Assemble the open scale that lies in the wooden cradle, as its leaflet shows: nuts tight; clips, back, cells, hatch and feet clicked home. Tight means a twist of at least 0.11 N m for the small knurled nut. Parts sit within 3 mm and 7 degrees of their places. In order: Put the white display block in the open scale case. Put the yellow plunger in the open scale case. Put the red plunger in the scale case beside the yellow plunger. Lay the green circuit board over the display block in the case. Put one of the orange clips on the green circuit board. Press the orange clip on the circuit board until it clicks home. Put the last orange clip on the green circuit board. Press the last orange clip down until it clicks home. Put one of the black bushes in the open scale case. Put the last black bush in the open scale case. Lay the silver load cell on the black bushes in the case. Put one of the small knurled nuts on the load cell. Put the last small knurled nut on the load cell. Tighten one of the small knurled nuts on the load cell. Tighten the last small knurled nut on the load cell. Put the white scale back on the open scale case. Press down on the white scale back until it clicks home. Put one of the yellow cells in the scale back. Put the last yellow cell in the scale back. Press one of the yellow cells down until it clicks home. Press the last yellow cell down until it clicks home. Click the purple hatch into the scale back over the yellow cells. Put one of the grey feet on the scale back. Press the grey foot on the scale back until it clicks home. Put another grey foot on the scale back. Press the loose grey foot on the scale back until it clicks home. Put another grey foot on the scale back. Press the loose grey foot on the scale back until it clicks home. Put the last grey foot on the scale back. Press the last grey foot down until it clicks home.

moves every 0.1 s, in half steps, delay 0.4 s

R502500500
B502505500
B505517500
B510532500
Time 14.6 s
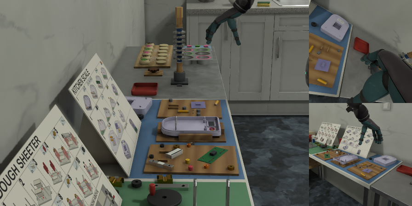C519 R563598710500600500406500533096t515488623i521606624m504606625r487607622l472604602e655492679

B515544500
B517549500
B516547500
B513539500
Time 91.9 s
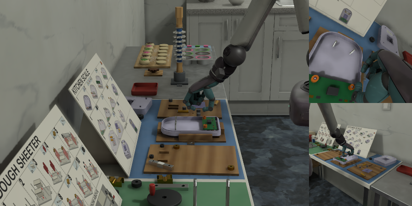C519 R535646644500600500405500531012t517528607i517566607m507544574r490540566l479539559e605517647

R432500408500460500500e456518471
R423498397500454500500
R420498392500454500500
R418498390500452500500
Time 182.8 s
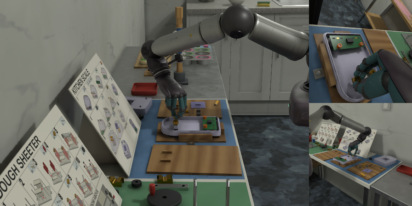C519 R515647641500600501554501416009t515533624i524556625m506558625r490543556l478541551e561562612

R501500504500636500500e556454444
R502500502500636500500
R503500505500636502500
R503500505500636502500e576474415
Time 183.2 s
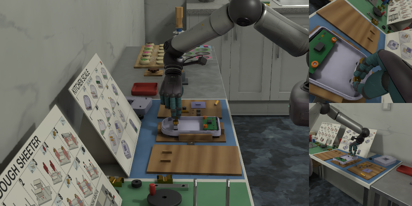C519 R515647641500600501478501402009t515533624i524556625m507558625r490543556l478541551e566553611

R505500505502636500500e580488405
R503500505502630500500t506508498i499499499m499494497e577506399
R503500507502614502500
R505500505502594502500e553512436
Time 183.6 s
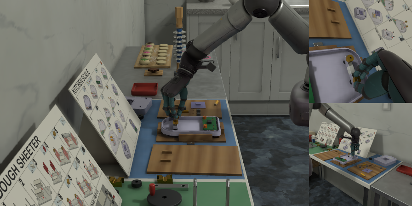C519 R515647641501600500416501446009t513533624i524556625m507558625r490543556l478541551e576546602

R503500505502582500500i499497499m500492497
R503500507504562501500t500504499i500498500
R503500507504538501500t499502500i500500501m500493498r500500501
R503502505i500502501m499493497r500499502l501500501
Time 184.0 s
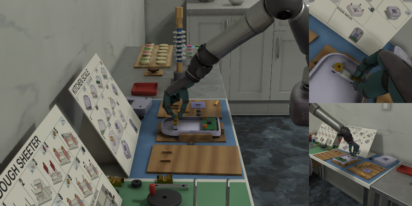C519 R515646640501600499401501514007t517535624i523556624m506559625r490543556l478541551e588545587

R504504503502506500500t498503499i500501501m499497499l501500502
Rt498504498i500501500
Rt498505498i499500500m500497499
Ri499500500l500500499
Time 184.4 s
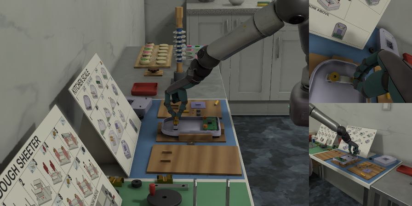C519 R515646641500600499411501546004t518536624i523553624m507558625r490543556l478541551e594546580

Rt499500500i500503501m500499499r500499501l501499501
Rt499494501i501508501m500505500r500500503l500500502
Rt499490502i501512501m500508500r500500505l501498506
Rt498488502i501512501r500499503
Rt497487503r500500502l500500503
Rt498488502i500502500m500502500r500500502l500500502
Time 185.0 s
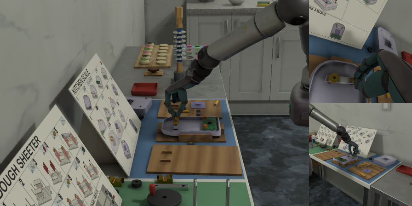C519 R515646641500600499412500547002t516539622i522554624m506557625r490542558l478541553e594547579

Rt500498500r500500502
R502498500500496500500i500499500
R502500500500476498500t500503499r500499501e491490517
R502500500500454498500t500502500r500499501e481486529
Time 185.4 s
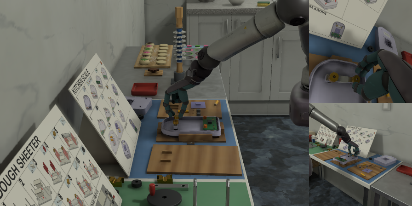C519 R515647641500600500412500547022t515529624i524566625m506565625r490541563l479539558e594547579

R502498502500438500500
R500496502500422502500r500500501e461490544
R500496502500404502500r500500501
R502498500500408502500
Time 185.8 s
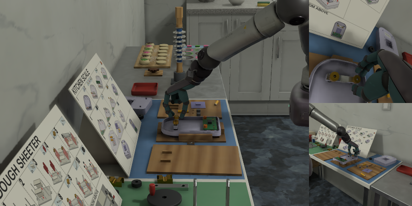C519 R515647641501600500410501544024t515526624i524566625m506566625r490541565l478539560e594547580

R502502498500438502500e462506536
hold
hold
hold
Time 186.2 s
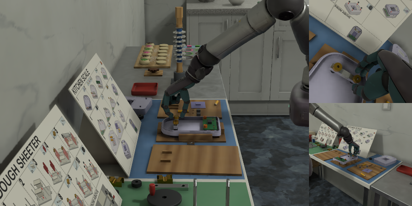C519 R515647641502600500400501503023t515528624i524566625m506566625r490540566l479539560e588545587

R502500502
hold
hold
Rt500505500i500496500m500496500
